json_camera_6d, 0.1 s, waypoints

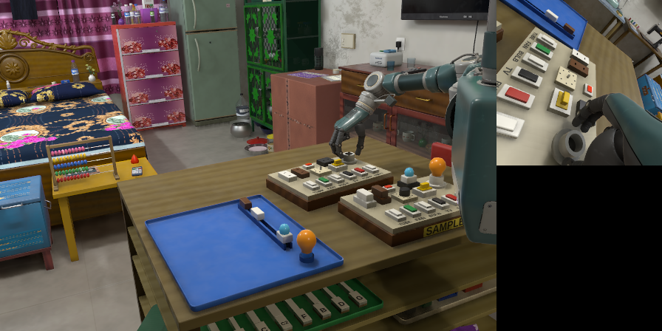R 313 -41 1432, 5 94 33, -97 13 -22, 43, tips 16 17 124, 24 75 125, 6 76 125, -10 42 58, -22 41 53. Base. Camera 528, -6 -94 -33
{"arm": {"position": [0.313, -0.041, 1.432], "rotation": [0.248, 0.305, -0.919, -0.967, 0.126, -0.220], "gripper": 0.043, "thumb": [0.016, 0.017, 0.124], "index": [0.024, 0.075, 0.125], "middle": [0.006, 0.076, 0.125], "ring": [-0.010, 0.042, 0.058], "little": [-0.022, 0.041, 0.053]}, "base": [0.000, 0.000, 0.000]}

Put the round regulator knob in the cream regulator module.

{"arm": {"position": [0.306, -0.057, 1.408], "rotation": [0.358, 0.284, -0.889, -0.933, 0.150, -0.327], "gripper": 0.049, "thumb": [0.015, 0.017, 0.124], "index": [0.024, 0.076, 0.125], "middle": [0.006, 0.076, 0.125], "ring": [-0.010, 0.040, 0.065], "little": [-0.022, 0.040, 0.058]}, "base": [0.000, 0.000, 0.001]}
